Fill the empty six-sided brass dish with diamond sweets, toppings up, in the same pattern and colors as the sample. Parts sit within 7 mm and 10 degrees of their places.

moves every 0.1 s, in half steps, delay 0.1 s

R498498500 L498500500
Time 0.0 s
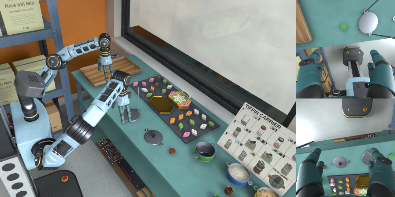C538 R479713483500600500451500587112t519434631i519566631m481566631r481434631e443680419 L448705562500600500549500413112t519566631i519434631m481434631r481566631e380682550

R498496500 L498496500
R498486500e502488502 L498486500e504490499
R498474500e502474502 L496474499e502476500
R498458500e502458502 L496458499e502458500
R496444499e501450504 L496444499e504452499
R496432499e501444506 L496432499e514450493
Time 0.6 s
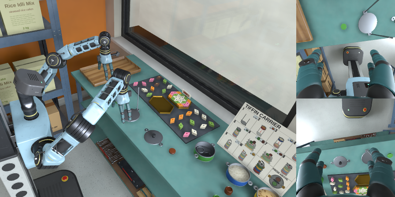C538 R479710483500600500451500587112t519434631i519566631m481566631r481434631e443677419 L448702562500600500549500413112t519566631i519434631m481434631r481566631e380679550

R498434500e501444506 L498434498e511450494
R498438500e501444504 L498438500e509448498
R498440500e501444504 L498440500e506446499
R498440498e502444502 L498442500e504446499
R498440498e502444502 L496442499e504446499
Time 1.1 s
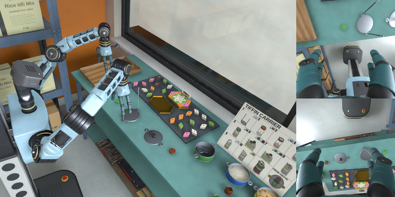C538 R479697483500600500451500587112t519434631i519566631m481566631r481434631e443665420 L448689562500600500549500413112t519566631i519434631m481434631r481566631e381668549

R497442497e502444502 L497444497e504446499
R498444500e502446502 L497444497e504446499
R498446500e502446502 L498444500e504446501
R498444500e502444502 L498444500e504446501
R496442499e502444502 L498442500e504446501
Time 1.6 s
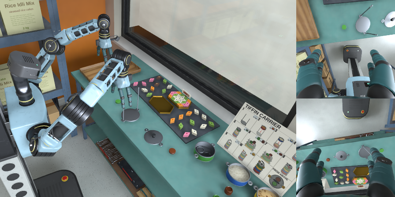C538 R479685483500600500451500587112t519434631i519566631m481566631r481434631e443654420 L448677562500600500549500413112t519566631i519434631m481434631r481566631e381656549

R496442499e502444502 L496444499e502444500
R496442499e502444502 L496444499e502446500
R498450500e502446500 L496450499e500444502
R498460500e502450498 L496460499e494446507
R498474500e502466498 L496474499e495462505
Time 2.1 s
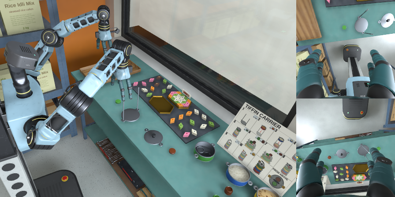C538 R479674483500600500451500587112t519434631i519566631m481566631r481434631e443642419 L448666562500600500549500413112t519566631i519434631m481434631r481566631e381645549

hold
hold
hold
L498498498
B500499502
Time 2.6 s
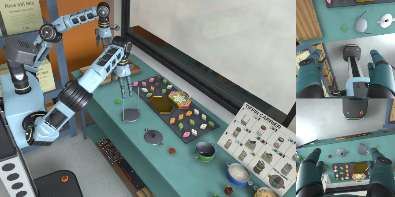C538 R479671483500600500451500587112t519434631i519566631m481566631r481434631e443637419 L448663562500600500549500413112t519566631i519434631m481434631r481566631e379640550

B501498507
B503496515
B504494523
B505491531
B507489538
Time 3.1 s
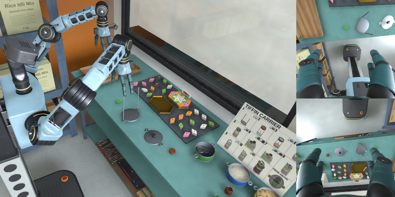C538 R480671488500600500447500585112t519434631i519566631m481566631r481434631e447637421 L445662565500600500553500415112t519566631i519434631m481434631r481566631e378640550

B508487545
B509486552
B511484559
B512483564
B513481569
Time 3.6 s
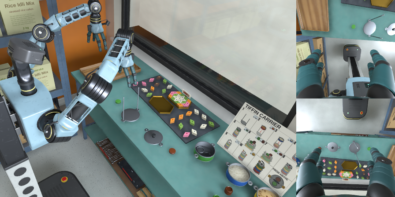C538 R481671506500600500432500574112t519434631i519566631m481566631r481434631e459637434 L433662576500600500568500426112t519566631i519434631m481434631r481566631e370640548

B514480574
B515479579
B515478582
B516478585
B516477587
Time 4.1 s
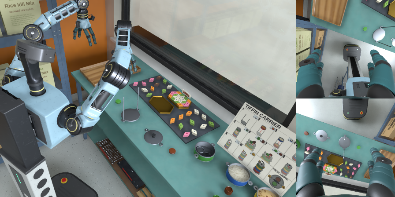C538 R477671533500600500415500553112t519434631i519566631m481566631r481434631e475637457 L412662587500600500585500448112t519566631i519434631m481434631r481566631e359640544

B517477588
B517476589
B517476589
B516476589
B516477587
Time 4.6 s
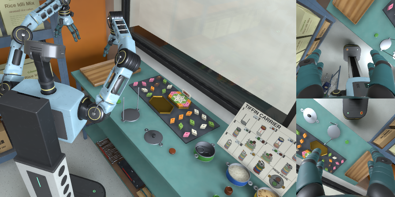C538 R463671562500600500403500524112t519434631i519566631m481566631r481434631e485637489 L384662593500600500597500477112t519566631i519434631m481434631r481566631e347640536

B516477585
B516478582
B515479579
B514480574
B513481569
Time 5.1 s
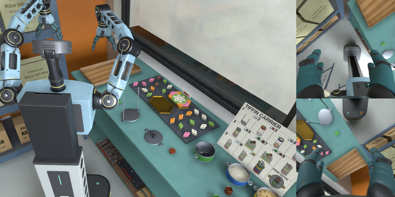C538 R442671584500600499400500494112t519434631i519566631m481566631r481434631e485637520 L358662591500600500600500506112t519566631i519434631m481434631r481566631e339640524

B512483564
B510484559
B509486553
B508487546
B507489539
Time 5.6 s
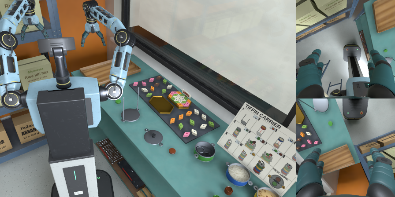C538 R424671595500600500404500473112t519434631i519566631m481566631r481434631e479637543 L340662584500600500596500527112t519566631i519434631m481434631r481566631e336640515

B506491531
B504494523
B503496516
hold
hold
